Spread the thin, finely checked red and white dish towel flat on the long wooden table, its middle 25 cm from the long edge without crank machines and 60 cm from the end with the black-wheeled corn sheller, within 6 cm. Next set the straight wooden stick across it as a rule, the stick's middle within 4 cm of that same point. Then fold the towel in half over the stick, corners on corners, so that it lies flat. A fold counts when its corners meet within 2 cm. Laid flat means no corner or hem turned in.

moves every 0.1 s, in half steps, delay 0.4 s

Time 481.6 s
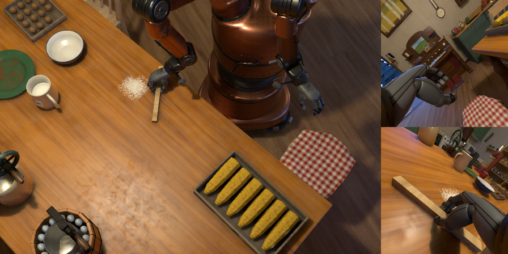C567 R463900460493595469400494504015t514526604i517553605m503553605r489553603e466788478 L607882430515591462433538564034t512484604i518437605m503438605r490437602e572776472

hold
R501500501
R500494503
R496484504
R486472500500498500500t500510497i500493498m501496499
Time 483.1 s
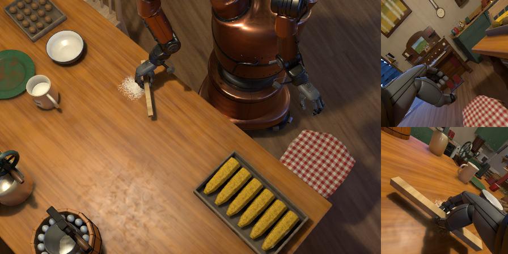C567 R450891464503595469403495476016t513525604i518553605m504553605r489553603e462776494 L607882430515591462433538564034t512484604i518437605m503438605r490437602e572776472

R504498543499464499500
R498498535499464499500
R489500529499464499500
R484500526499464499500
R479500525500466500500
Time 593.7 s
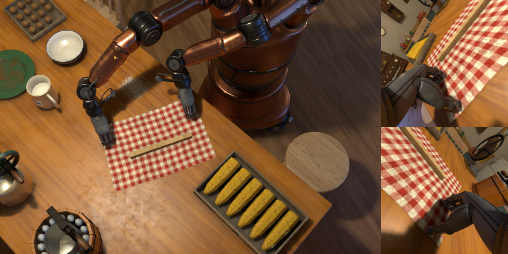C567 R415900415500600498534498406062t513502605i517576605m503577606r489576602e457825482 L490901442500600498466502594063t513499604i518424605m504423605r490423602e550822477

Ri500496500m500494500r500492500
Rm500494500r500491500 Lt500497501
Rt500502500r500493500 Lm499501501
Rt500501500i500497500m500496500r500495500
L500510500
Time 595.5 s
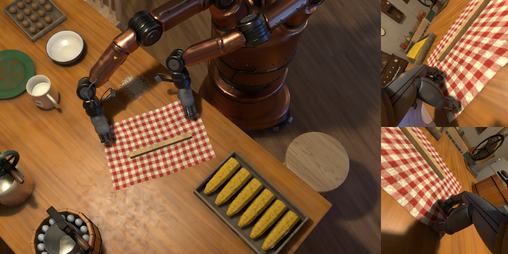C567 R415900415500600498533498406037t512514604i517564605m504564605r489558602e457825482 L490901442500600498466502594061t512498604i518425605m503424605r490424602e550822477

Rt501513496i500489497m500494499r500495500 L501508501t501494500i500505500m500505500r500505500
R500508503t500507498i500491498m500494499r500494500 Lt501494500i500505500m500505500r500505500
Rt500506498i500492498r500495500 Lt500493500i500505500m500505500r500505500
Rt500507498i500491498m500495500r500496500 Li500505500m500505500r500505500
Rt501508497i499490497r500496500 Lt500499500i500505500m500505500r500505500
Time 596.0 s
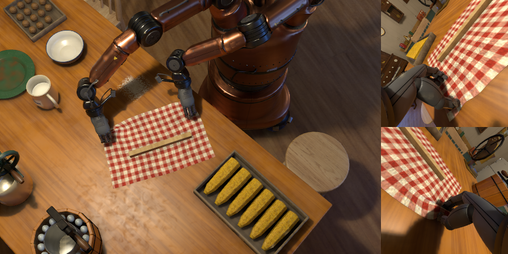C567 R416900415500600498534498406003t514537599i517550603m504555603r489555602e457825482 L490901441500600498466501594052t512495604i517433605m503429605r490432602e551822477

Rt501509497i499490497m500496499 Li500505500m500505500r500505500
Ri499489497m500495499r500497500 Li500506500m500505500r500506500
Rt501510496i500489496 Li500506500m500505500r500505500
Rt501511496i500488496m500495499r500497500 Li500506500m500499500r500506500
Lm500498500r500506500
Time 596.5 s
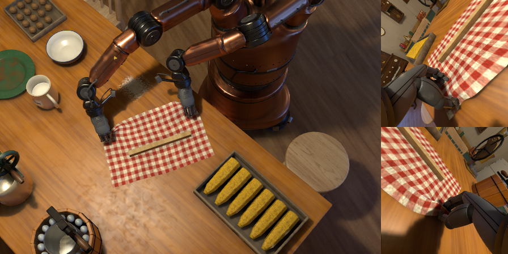C567 R416900415500600498533498406000t514537600i517549604m504550604r489548602e457825482 L490901441500600498466502594044t512494604i518439606m503434605r490439602e551822477

Rt501512495i499487495m500495498 Lt501487500i500507498m500503500r500502500
Rr500498500 Lt501478498i500512496m500507499
Rt501512495m500495498 Lt502472495i499515495m500509498
Ri500486495 Lt502475495i499512497m500508498r500502500
Lt501482495i500511497m500508498r500505500
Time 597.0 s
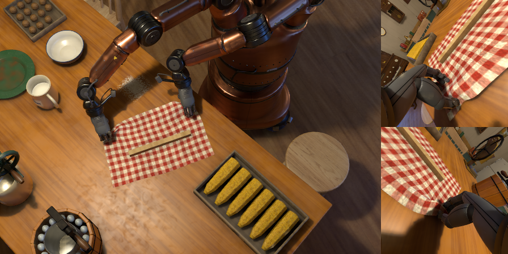C567 R416900415500600498534498406000t515538601i518549605m503548604r489545602e457825482 L490901441500600498466502594041t512493604i518443606m503436605r490447602e551822477

Rt501513494m501494498 Lt501488496i500510497m500507499r500506500
Rr500499500 Lt501490497i500510497m500506500r500506500
Ri498486495 Lt501489497i499511497m501505500r500505500
Rt500514494 Lt501488496i499512497m501505500r500505500
Lt501486495i498513496m500505499r500505500
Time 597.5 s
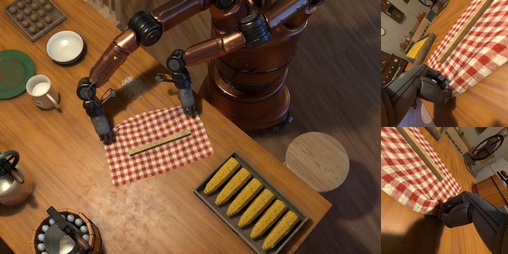C567 R416900415500600498534498406000t515537601i519549605m503547604r489544602e457825482 L490901441500600498466502594004t514469601i518455603m503449603r490451603e551822477

Ri499485494 Lt501485494i498514495m500506498
Rm500494497r500499500 L500510503t501484494i499514495r500504499
Lt501483493i501515494m500505499
Rt500515493 Lt500482493r500503500
Lt500481493i497515493m500505499
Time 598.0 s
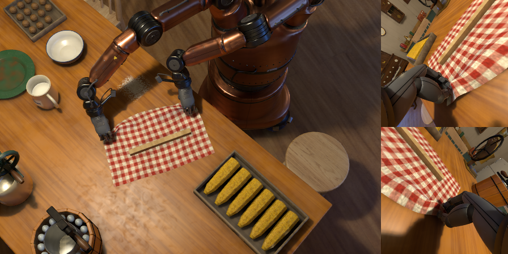C567 R416900415501600498534498406000t515537602i518549605m504547605r489543602e457825482 L490901441500600498466502594001t514470602i516458605m504455603r489458603e551822477

hold
Lt501480492m501505498
Lt501479492i498516492m501506498
hold
hold
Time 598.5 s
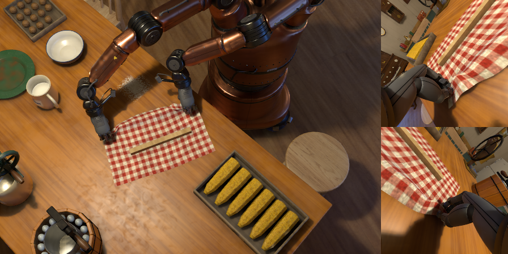C567 R416900415500600498534498406000t515537602i519549605m503547604r489542602e457825482 L490901441500600498466502594000t515470603i518459605m503457604r489461603e551822477

Li497517492
hold
Lt500479491
Lm500507497
Lt500478491
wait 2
R499504501500500500500t500512495i498486495m500495498 L500502500t500480492i497515492m499506497
R500494500t499510495i498487495 L501492499499500499500t500482493i497514493
R503478494497500503500t499510496i498488495 L503476494496500498500t499484494i497514494m499505498
R506460489493500504500t499509497i499488496 L505458490t499485495i497514494
R509446480491500505500i499489496m501497499 L509446480494500500500t499486495
R512444472491500508500t500508497r500499500 L514444474493500501500t500486495i496512495
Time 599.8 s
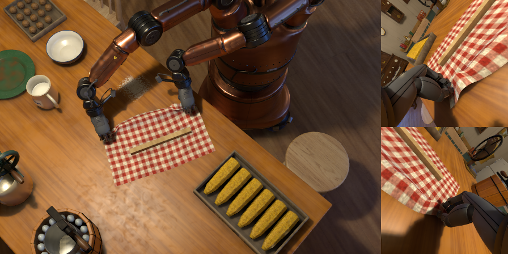C567 R416899415501600498533498406000t515537602i518549606m503546604r489542602e457824482 L490900441500600498466502594000t515469604i519458606m503457605r489461603e551821477

R515448464491502511500 L517448465494500503500
R520456460493502513500 L518454458494500503500
R523466451492500515500 L521466455496502504500i495509496
R524480447494500517500 L524480450t503488496
R526498446495502515500 L526496446498500504500
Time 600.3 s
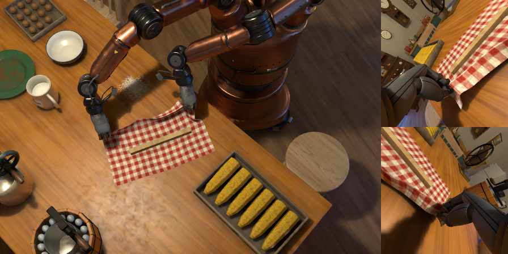C567 R418887408494599490533493406000t515537602i517549606m504545604r489541602e460812482 L493887435500600493466507594000t512468603i522461605m503462603r489462603e555813475

R524512444495502515500 L524512444500500506500
R523528448498500513500 L523526448501500504500
R521538453501500510500 L521538455503500503500
R517540459501500507500 L518540464503500503500
R514536468503500506500 L515536469503500503500i495508496
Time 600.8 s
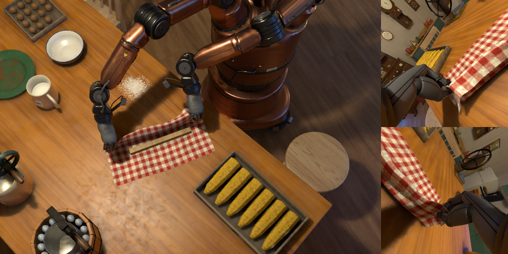C567 R424883394480597485533493406000t515537602i517549606m504545604r489541602e467809476 L499883421496599491467508594000t511468603i522461605m503461603r489462603e562811470

R509526480 L511528479503500503500
R507518487501500501500 L506518486
R503508494 Li496509496
hold
hold
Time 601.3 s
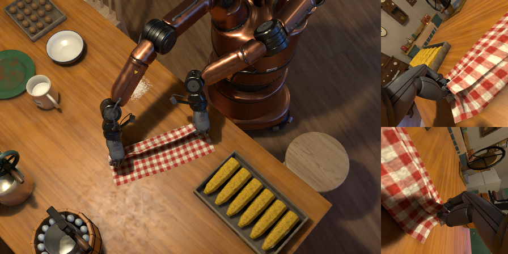C567 R428892384474596487534496406000t515537602i517549606m504545604r489541602e471819468 L503893411493600494467504594000t510468603i521461605m503461603r489462603e564818466

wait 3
R499502501 L501500501
hold
R500500500
hold
hold
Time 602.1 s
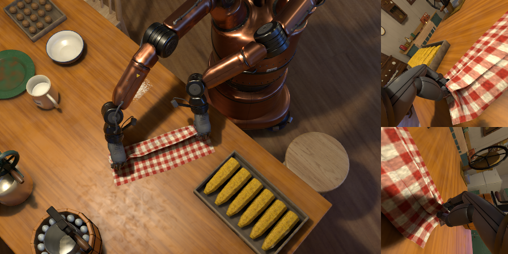C567 R428894383474596487534497406000t515537602i517549606m504545604r489541602e471821468 L504894411493600494467504594000t511467603i521460605m503461603r489462603e564819466

Rt499504498i500492497m500500499r500502500 Lt503491497i496506497m500499500r500498500
Rt499492501i500502499m499509501r500508500 Lt502503500i497494501m500488502r499487502
Rt498479502i500514499m499519501r499523501 Lt502517501i499481501m500480502r498473502
Rt498475503i500518500m500516501r500524500 Lt503522502i499475501m499478502r499475499
Rt499481501i500516500m500514500r501517499 Lt501519501i499480500m501486500r501484498
Rr501508499 Lt500510500i498488499m501490500r502493498
Lr501497499
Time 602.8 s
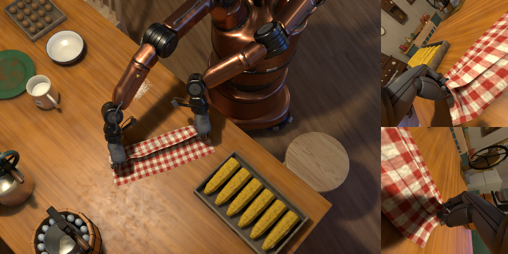C567 R428894383474596487534497406004t514533603i517549605m503550605r489546603e471821468 L504894411493600494467504594000t510468603i519457605m503454605r489454604e565819466

Rt500499500 Lt500501500m500496500
Lr500499500
hold
hold
hold
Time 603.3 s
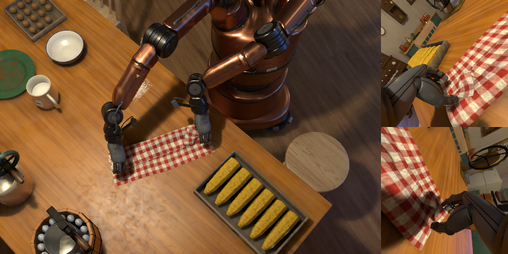C567 R428894383474596487534497406044t512511604i517568605m503567605r490568602e471821468 L504894411493600494467504594044t512489605i517432605m504433606r489432602e565819466

R500500500499500499500e493502510 L499494501
R500500497493500498500 L499490501
R502500490485500495500 L497484506
R503502486480500494500 L493480510499498499500
R505504479478500494500 L485480514496498498500
R504502475475500496500 L478486515
R504502469473500498500 L475492515
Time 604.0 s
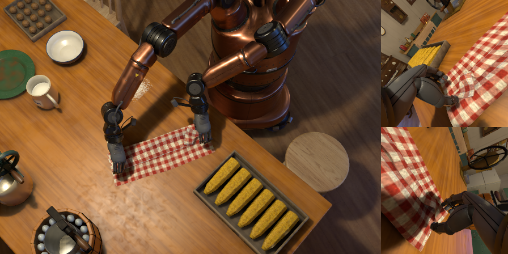C567 R428894382475595484533493406044t512511604i517568605m503568605r490568602e469822470 L503893411493600493467504594045t512489605i517432605m503432605r489432602e565818466

R505504468473502498500 L477498513499500499500
R507504466473504498500 L478502509
R508502465473502498500 L479506506
R507502463476502498500 L483508505
R507502463479502498500 L486510502
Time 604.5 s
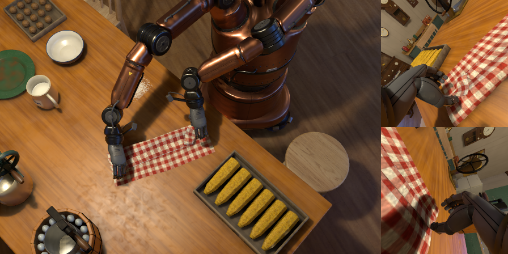C567 R429895375479590463533471410044t512511604i517568605m503568605r490568602e465830473 L498889414494599492466506594045t512489605i517432605m503432605r489432602e560818469

R507500466482502498500 L490512501
R505496470485502495500 L493512498
R503482480489500497500 L497510497
R503470489493500498500 L500510494
R497458500 L503506494
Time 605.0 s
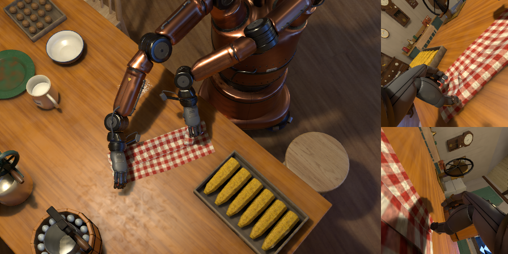C567 R431895365479580444530451418044t512511604i517568605m503568605r490568602e467844471 L493891416495599491466507594045t512489605i517432605m503432605r489432602e556823472

R497458508 L503504494
R497464508 L502502496
R500476506
R500488503 L501500499
R501494501
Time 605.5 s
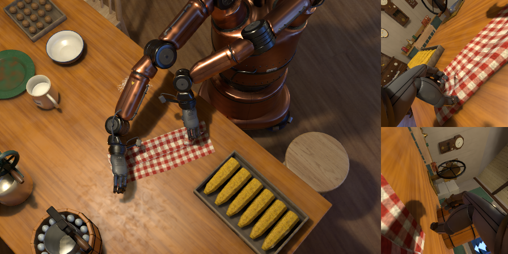C567 R431888361481577439528445422044t512511604i517568605m503568605r490568602e467840471 L493894414494599491466507594045t512489605i517432605m503432605r489432602e555825472

hold
hold
L502500496
L503500492
L506500489
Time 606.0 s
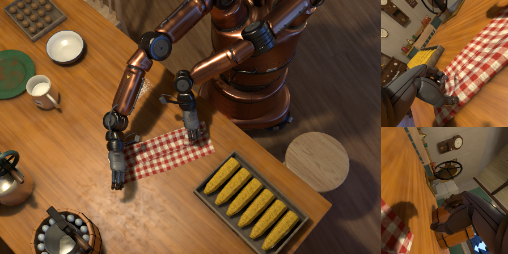C567 R431884362481577439528445422044t512511604i517568605m503568605r490568602e465836472 L493894414494599491466507594045t512489605i517432605m503432605r489432602e555826472

L508500485
L509502483
L509502483
L508500485
L505500490
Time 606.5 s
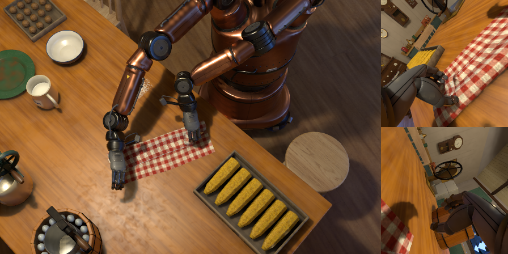C567 R431884362481577439528445422044t512511604i517568605m503568605r490568602e465836472 L494894412494599491466507594045t512489605i517432605m503432605r489432602e555827472

L502500496
hold
hold
L499496501499500501500
L494492503498500504500t501499499
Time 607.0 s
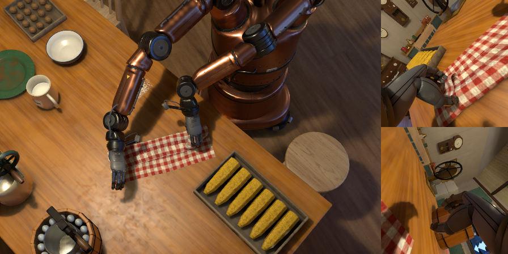C567 R431884362481577439528445422044t512511604i517568605m503568605r490568602e465836472 L496895408494599491466506594045t512489605i517432605m503432605r489432602e556828471

L490490498497500506500
L487490495497500508500
L488494490495500510500t500501500
L491496481495500510500
L498500477497500508500
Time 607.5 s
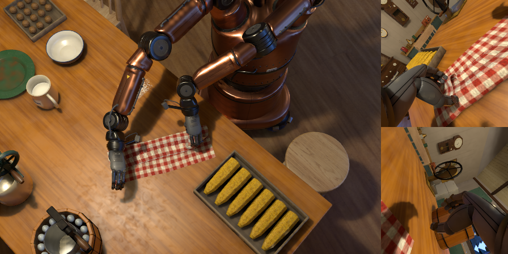C567 R431884362481577439528445422044t512511604i517568605m503568605r490568602e465836472 L494894408492599490466507594044t513488604i517432605m503432605r489432602e556827471

L504500475
L506502475498500504500
L506504478498502504500
L508506482
L507508487499500501500
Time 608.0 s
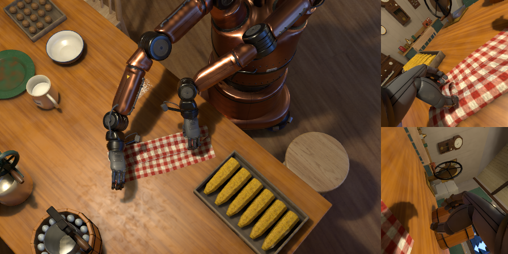C567 R431884362481577439528445422044t512511604i517568605m503568605r490568602e465836472 L493893403485598487465507594045t513489604i517432605m503432605r489432602e556830471

L505508490
L503506494
hold
L501500499
hold
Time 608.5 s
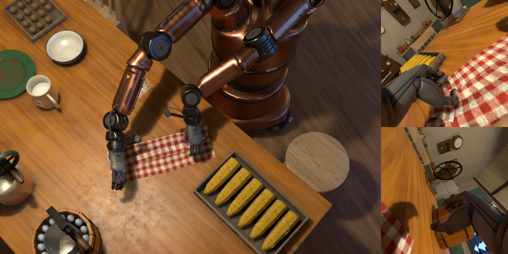C567 R431884362481577439528445422044t512511604i517568605m503568605r490568602e465836472 L494895398483597486466507594045t513489604i517432605m503432605r489432602e557833470

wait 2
Lt500495501i500505500m500505500r500505500
hold
Lt500495500i500505500m500505500r500505500
Lt500495500i500505500m500505500r500505500
Lt500496500i500505500m500505500r500505500
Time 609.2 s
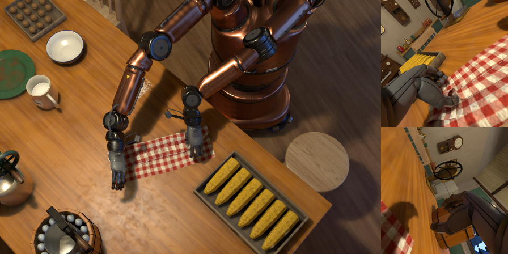C567 R431884362481577439528445422044t512511604i517568605m503568605r490568602e465836472 L494895398482597486466507594044t513489604i517432605m503432605r489432602e557833470

Lt500496500i500505500m500505500r500505500
Lt499495500i500505500m500505500r500505500
Lt499495500i500505500m500505500r500505500
Lt500495500i500505500m500505500r500505500
Lt500495500i500505500m500506500r500505500
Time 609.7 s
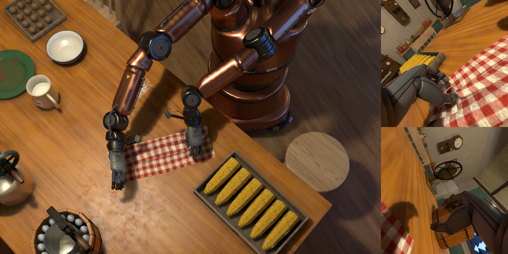C567 R431884362481577439528445422044t512511604i517568605m503568605r490568602e465836472 L494895398483597486466507594029t513482605i517441605m503441605r489440602e557833470

Lt500495500i500505500m500506500r500505500
Lt500495500i500505500m500506500r500505500
Lt500495500i500506500m500506500r500505500
Lt500494500i500506500m500506500r500506500
Lt500494500i500506500m500506500r500506500
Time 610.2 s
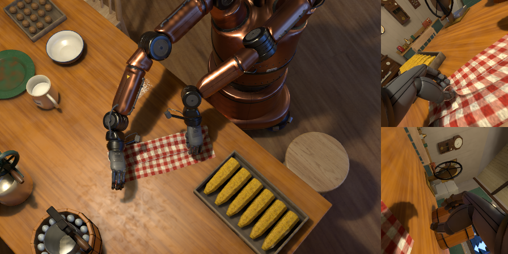C567 R431884362481577439528445422044t512511604i517568605m503568605r490568602e465836472 L494895398483597486466507594014t513475605i517448605m503449606r489448602e557833470

Lt500494500i500506499m500506500r500506500
Lt500493499i500506498m500506499r500506500
Lt500492499
Lt500493498i500502499m500503498
Lt501489496i500504498m501505497
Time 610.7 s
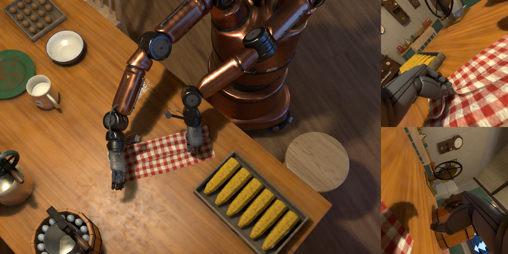C567 R431884362481577439528445422044t512511604i517568605m503568605r490568602e465836472 L494895398483597486466507594000t513468605i517456606m503457606r489457603e557833470

Lt501486495i499507498m501506497
hold
L500500500
hold
L500502500
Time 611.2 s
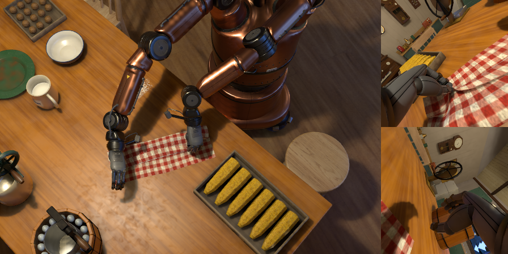C567 R431884362481577439528445422044t512511604i517568605m503568605r490568602e465836472 L494895398483597486466507594000t513466605i518458605m503459607r489462603e557833470

L501504501
L501504501
hold
L500504500
hold
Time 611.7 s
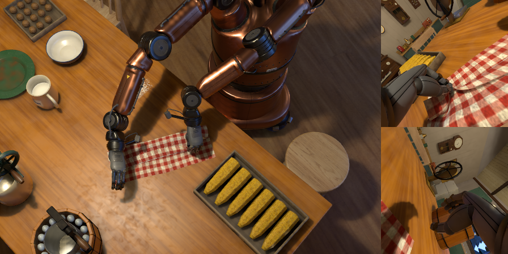C567 R431884362481577439528445422044t512511604i517568605m503568605r490568602e465836472 L494896398482597486466507594000t513465605i517459605m503459607r489462603e557834470

L500504503
L501504501
L503506500
hold
L501504501
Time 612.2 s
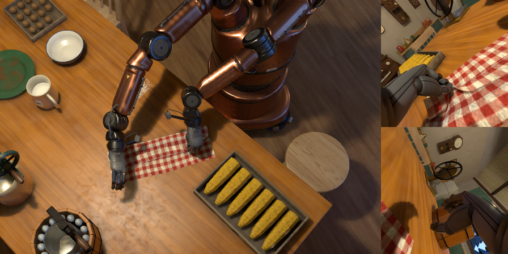C567 R431884362481577439528445422044t512511604i517568605m503568605r490568602e465836472 L494897398482597486466507594000t513465605i517459605m503459607r489462603e556834470

L499504501
L500504500
L501502501
L501502501
hold
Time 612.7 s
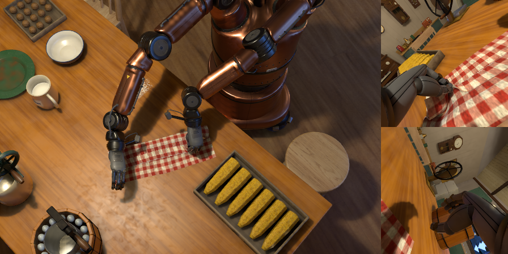C567 R431884362481577439528445422044t512511604i517568605m503568605r490568602e465836472 L495898398482597486466507594000t513465605i517459605m503459607r489462603e556835471

hold
hold
hold
hold
L501496499
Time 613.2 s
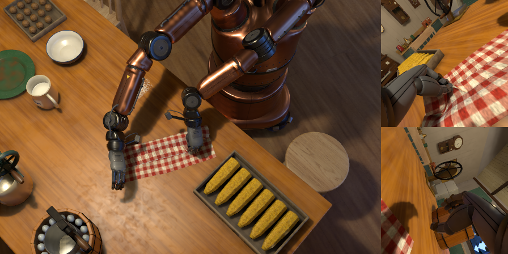C567 R431884362481577439528445422044t512511604i517568605m503568605r490568602e465836472 L494899398482597486466507594000t513465605i517459605m503459607r489462603e556835470

L503492500
L504488499
L506484497499500499500
L507482499
L509482497497500500500
L511484495494500500500
L516486491492500500500
